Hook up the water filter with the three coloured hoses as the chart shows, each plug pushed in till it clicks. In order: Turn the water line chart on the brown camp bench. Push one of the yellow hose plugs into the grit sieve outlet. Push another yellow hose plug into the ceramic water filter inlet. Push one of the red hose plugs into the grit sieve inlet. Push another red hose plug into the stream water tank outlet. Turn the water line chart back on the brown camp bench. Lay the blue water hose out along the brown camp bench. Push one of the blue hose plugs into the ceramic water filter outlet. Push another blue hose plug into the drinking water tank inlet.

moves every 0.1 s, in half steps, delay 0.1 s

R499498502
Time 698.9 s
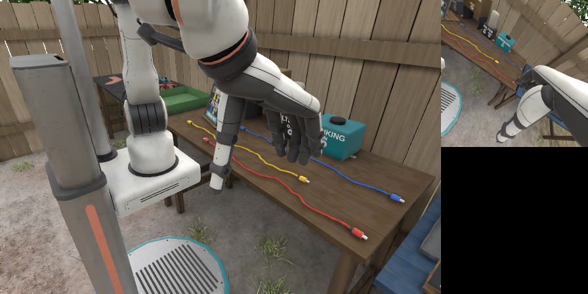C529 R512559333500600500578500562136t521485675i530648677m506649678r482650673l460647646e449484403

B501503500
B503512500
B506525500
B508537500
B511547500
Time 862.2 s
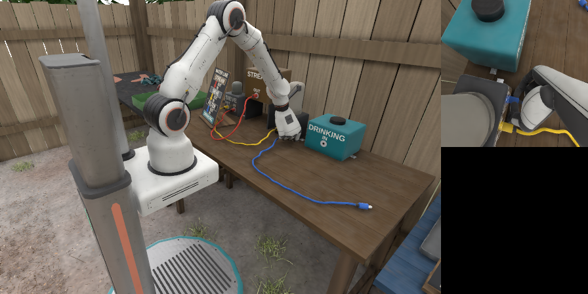C529 R585640533506575565543557430002t522550653i526581656m509564589r486561579l468560572e502504464

R495498496t504520490i504480489
Rt504523488i504478487
Rt504525487i504476485m500500501
hold
Rr500499500
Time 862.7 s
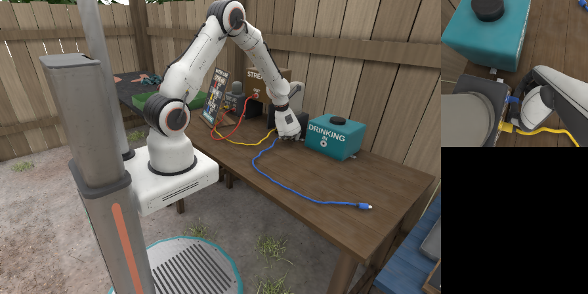C529 R585640533506575565543557430002t523549654i526581656m509564589r486562579l468560572e502504464

hold
Rt503519490i504481489
R497498497t501507497i501493497r500501500
Rt500499500i500500501
R499498497t500499500i500501500
R499496497t500499499i500501499
R498494495t500498499i500502499
R497490490t500495500i499506499m500499502r500499502l500499502
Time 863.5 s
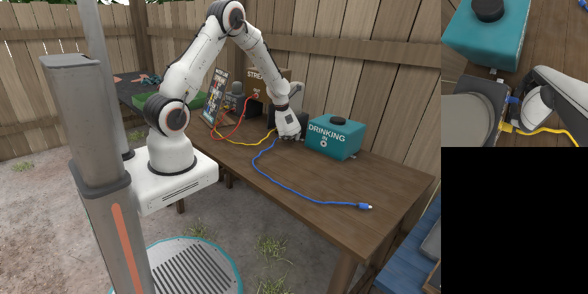C529 R585640532506575565543557430006t523547653i525584656m509564589r486562579l468560572e502504463

R498480482t501492501i499510500m500499508l501496504
R499470474t501495501i499507500m500497510r500498505l501498504
R495458462m500499510r500497509l501498507
R493454450m500500508r500499506l501499506
R497460435503500499500r499501505l501500503
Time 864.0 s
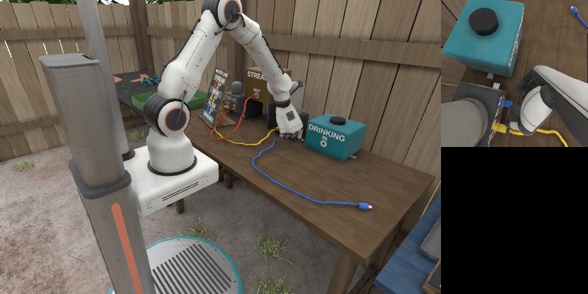C529 R584631524507575565543557430016t524540654i524593656m509561602r486559589l469556580e498498456

R501476421507502498500t501500500m500500503r500500503l501500502
R504494407512504496500l500500503
R508508402516506491500r500499502
R511512406513510488500r500499502l501500502
R513512411509512487500
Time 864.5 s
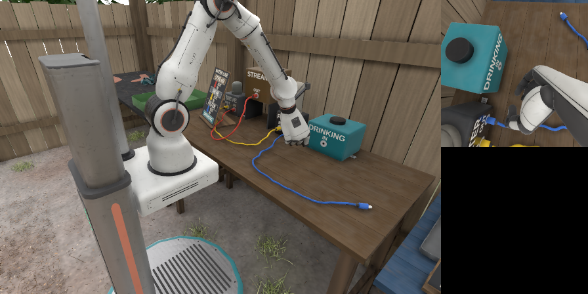C529 R587629501514567573544562435017t524540654i524593656m509561605r486558593l469556584e495492444

R510508429505512487500r500499501
R508506452501510492500
R507502466500506494500
R506502468498506495500
R506504468500506496500
